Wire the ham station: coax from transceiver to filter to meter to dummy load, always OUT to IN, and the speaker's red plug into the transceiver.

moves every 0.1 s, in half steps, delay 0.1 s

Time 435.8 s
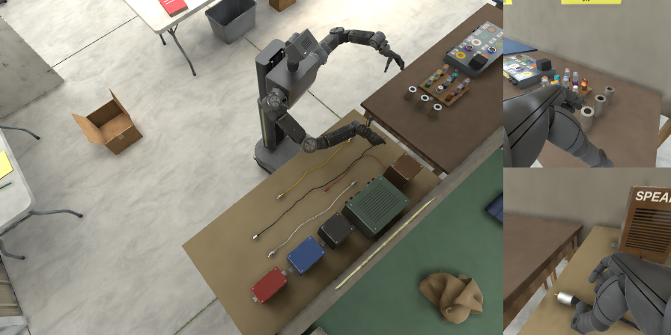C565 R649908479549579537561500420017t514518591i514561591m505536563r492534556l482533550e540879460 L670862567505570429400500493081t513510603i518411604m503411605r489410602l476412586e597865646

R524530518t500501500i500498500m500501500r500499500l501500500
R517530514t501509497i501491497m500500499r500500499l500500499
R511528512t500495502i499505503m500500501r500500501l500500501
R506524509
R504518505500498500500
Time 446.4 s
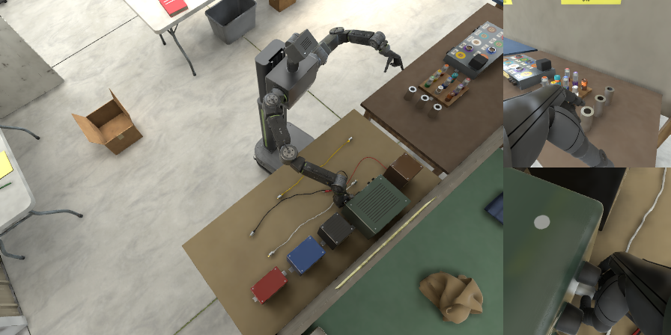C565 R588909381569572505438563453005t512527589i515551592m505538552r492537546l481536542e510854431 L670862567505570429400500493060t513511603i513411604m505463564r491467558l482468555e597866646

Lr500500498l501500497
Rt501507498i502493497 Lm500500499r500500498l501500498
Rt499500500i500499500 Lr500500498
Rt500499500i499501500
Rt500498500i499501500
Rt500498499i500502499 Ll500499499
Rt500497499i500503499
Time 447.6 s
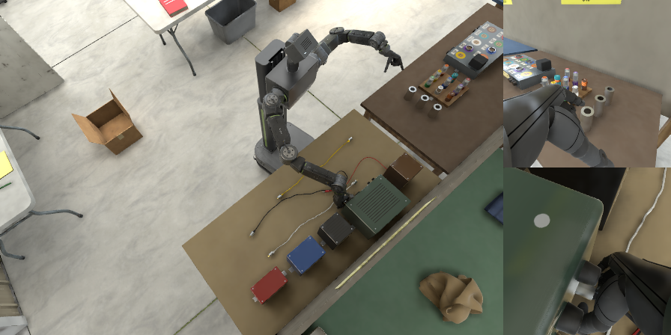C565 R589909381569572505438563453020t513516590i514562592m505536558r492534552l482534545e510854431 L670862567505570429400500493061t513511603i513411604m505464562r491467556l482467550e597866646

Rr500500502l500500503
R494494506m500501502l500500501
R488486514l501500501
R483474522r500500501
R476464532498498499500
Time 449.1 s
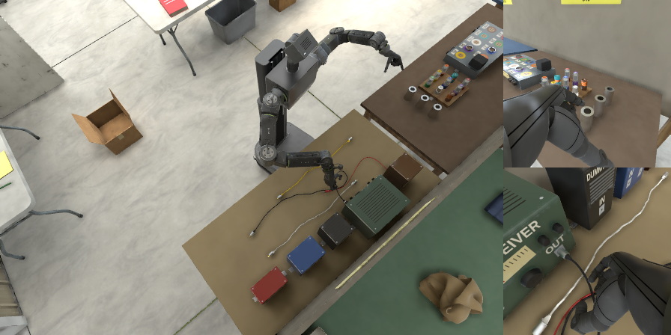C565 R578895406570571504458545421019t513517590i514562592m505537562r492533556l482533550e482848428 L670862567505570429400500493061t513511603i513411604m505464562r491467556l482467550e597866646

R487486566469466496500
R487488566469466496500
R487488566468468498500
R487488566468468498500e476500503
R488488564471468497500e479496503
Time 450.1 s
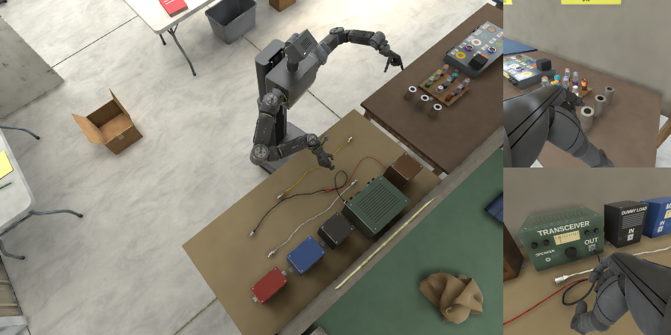C565 R573890435571571504505501400019t513517590i514562592m505537562r492533556l482533550e471849430 L670862567505570429400500493061t513511603i513411604m505464562r491467556l482467550e597866646

R497498505
hold
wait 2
R497498501 L497498501
R497490501e500490500 L497490501e500490500
R497476501e500476500 L497476501e500476500
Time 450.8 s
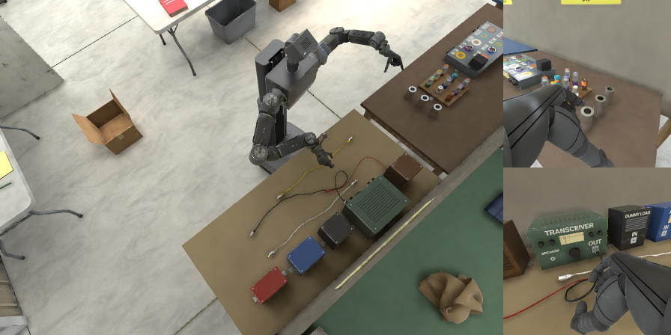C565 R573889436571570505507500400019t513517590i514562592m505537562r492533556l482533550e471849430 L670862567505570429400500493061t513511603i513411604m505464562r491467556l482467550e597866646

R497460501e500460500 L497460501e500460500
R497446501e500450500 L497446501e503450499
R499438502e500446500 L497436501e506444499
R499442502e500448500 L497440501e504446498
R499442502e500446500 L497440501e503446499
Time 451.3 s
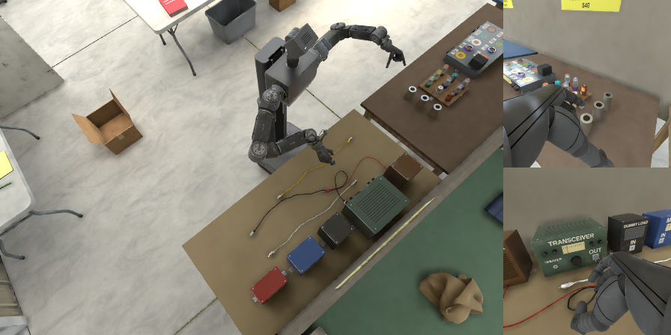C565 R573878436571570505507500400019t513517590i514562592m505537562r492533556l482533550e471838430 L670850567505570429400500493061t513511603i513411604m505464562r491467556l482467550e598855646

R497448501e500448500 L497448501e500448500
R497448501e500448500 L497446501e502448501
R497454501e500454500 L497454501e500452500
R497452501e500452500 L497452501e500452500
R498458499e502454501 L497458501e497452501
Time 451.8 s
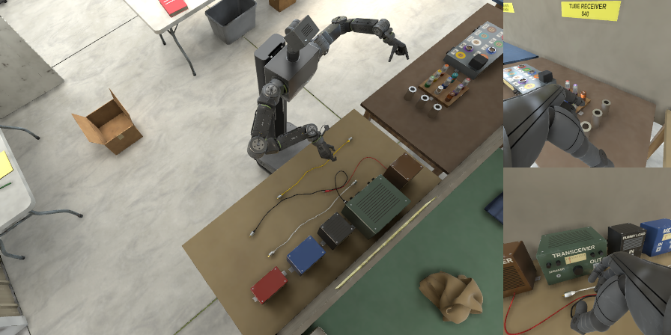C565 R573866436571570505507500400019t513517590i514562592m505537562r492533556l482533550e471827430 L670839567505570429400500493061t513511603i513411604m505464562r491467556l482467550e598843646

R498470499e503460499 L497468501e496460502
hold
R497494501
hold
hold
hold
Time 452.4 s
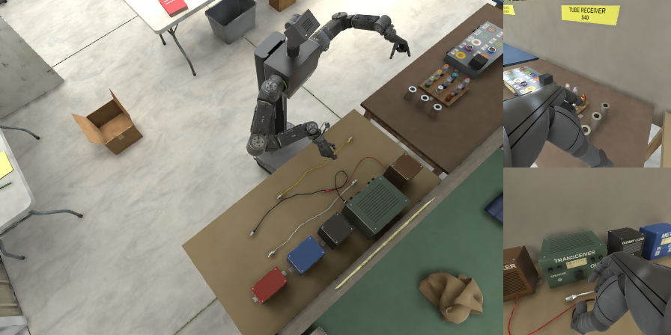C565 R573863436571570505507500400019t513517590i514562592m505537562r492533556l482533550e471821430 L670835567505570429400500493061t513511603i513411604m505464562r491467556l482467550e597839646

hold
B501496498
B502491495
B503486492
B503482490
B504476487
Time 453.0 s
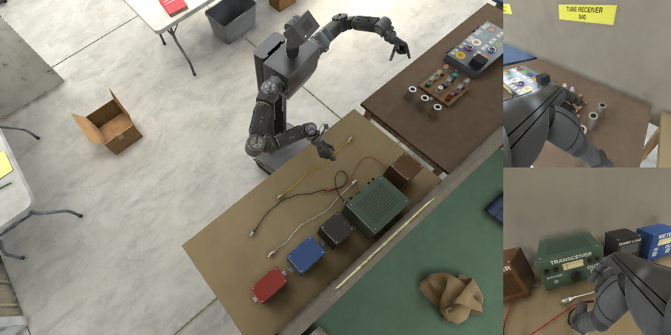C565 R570862432571570504505500400019t513517590i514562592m505537562r492533556l482533550e468821427 L669836563504570429400500494061t513511603i513411604m505464562r491467556l482467550e597838642

B505471485
B506467482
B507463479
B508459477
B508455475
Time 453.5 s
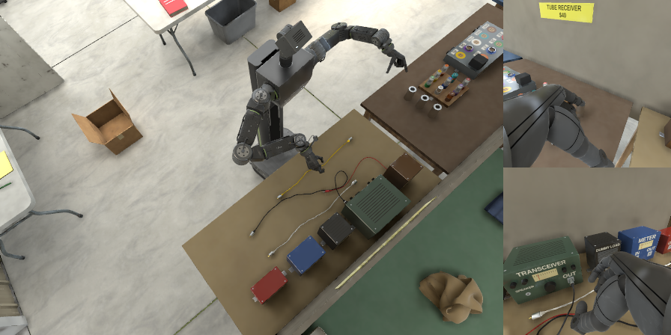C565 R551862412571570499498500400019t513517590i514562592m505537562r492533556l482533550e446821413 L659835535499570429400500501061t513511603i513411604m505464562r491467556l482467550e592838617

B508451473
B509447471
B510443469
B510440467
B510438466
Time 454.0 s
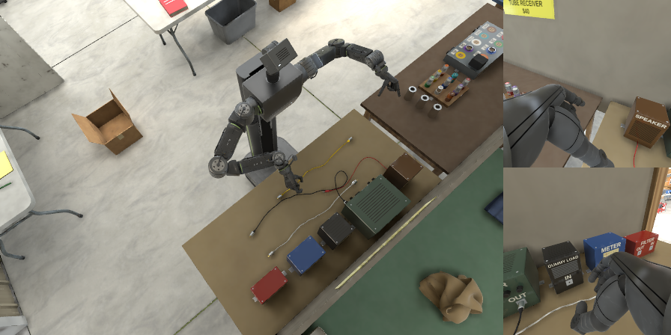C565 R519862384570570491487500401019t513517590i514562592m505537562r492533556l482533550e414821396 L640835494491570430401500512061t513511603i513411604m505464562r491467556l482467550e582839582

B510435464
B511433463
B511431462
B512430462
B512429461
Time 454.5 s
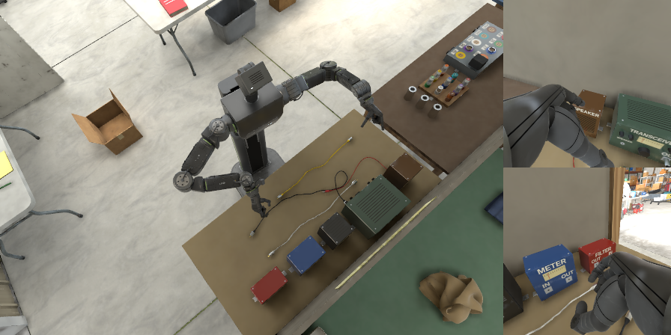C565 R479862356569570482475500403019t513517590i514562592m505537562r492533556l482533550e380821383 L612835450483570431403500525061t513511603i513411604m505464562r491467556l482467550e568839548

B512428460
B511427460
B511427460
B512427460
B512428460
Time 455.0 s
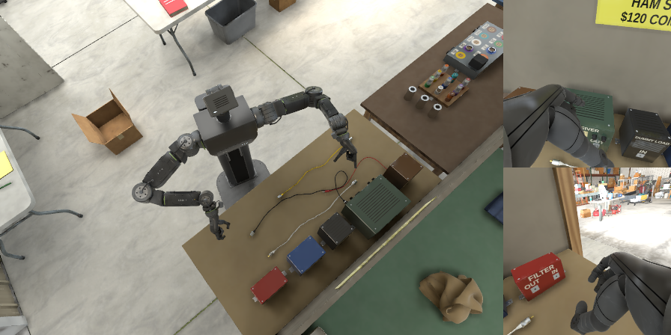C565 R426863330565570472460500408019t513517590i514562592m505537562r492533556l482533550e333821372 L573835403472570435408500539061t513511603i513411604m505464562r491467556l482467550e544839506

B511429461
B511430462
R499498504 B511432463
B511434463
B511436464
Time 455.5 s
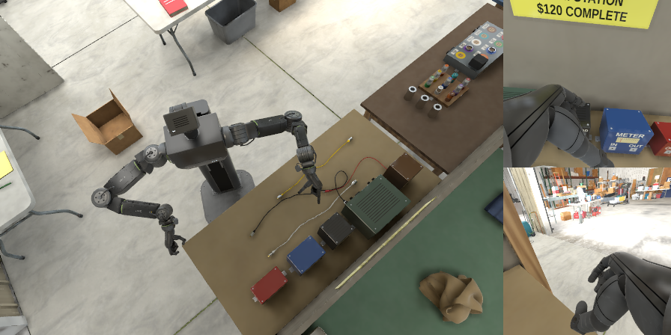C565 R366863311560570462446500416019t513517590i514562592m505537562r492533556l482533550e276821368 L522835359462571440416500554061t513511603i513411604m505464562r491467556l482467550e508839463

B510439466
B510442468
B510445470
B509448472
B508452474
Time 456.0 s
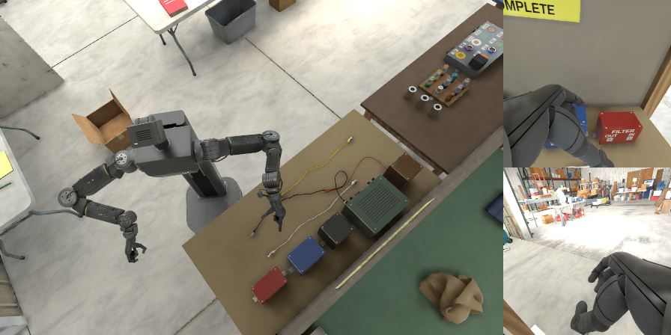C565 R323863304555570455437500423019t513517590i514562592m505537562r492533556l482533550e245821370 L483835334456571445422500563061t513511603i513411604m505464562r491467556l482467550e485839441

B507456475
B507460478
B507464480
B506469483
B505473485
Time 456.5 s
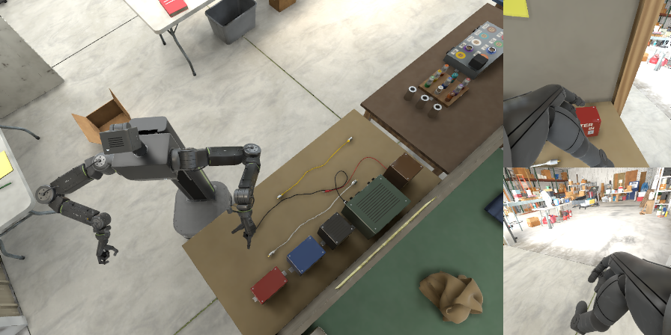C565 R285863302551570450429500429019t513517590i514562592m505537562r492533556l482533550e212821375 L448835316450571449429500570061t513511603i513411604m505464562r491467556l482467550e458839422

B504478488
B503483491
B502488494
B501493496
hold
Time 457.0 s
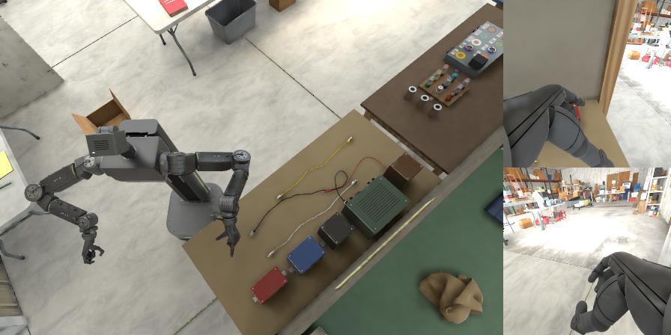C565 R271863302549570448427500432019t513517590i514562592m505537562r492533556l482533550e202821378 L434835310449571451431500573061t513511603i513411604m505464562r491467556l482467550e449839416

hold
L513524516500496500500t500499500i500501500
L522548532501494498500t500494501i500506501
L531572547504492498500t500491499i500511496
L536586558504492498500t500488495i500514490
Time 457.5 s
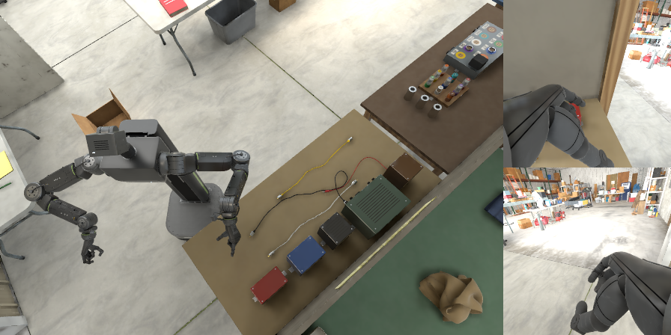C565 R271863302548570448427500432019t513517590i514562592m505537562r492533556l482533550e202822378 L436839312450571451430500572057t513509604i513414604m505464562r491467556l482467550e448842419

L540596566505492496500t500487488i500513487e455550573
L543602568505492496500t500489488i500510491
L547604570506492494500t500489491i500510496
L547606570505492496500t500490496i500503499
L545606569505492496500t500497499i501504500
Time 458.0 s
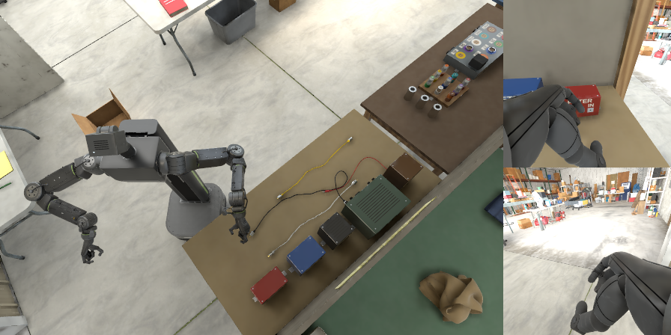C565 R271863302548570448427500432019t513517590i514562592m505537562r492533556l482533550e202822378 L445861326454574450426500567028t513490592i513434592m505464562r491467556l482467550e438853434

L545606569505492496500t500498500i500501500e450520556
L545604569506492494500t500495499i501509498m500500499r500499499e456512550
L543602568506492494500t501500500i500501500m499500500r500499500e460510541
L539600560505492496500t501498499i501504499m499500500e465512530
L532596548505492496500t500501500i499497500m500500501
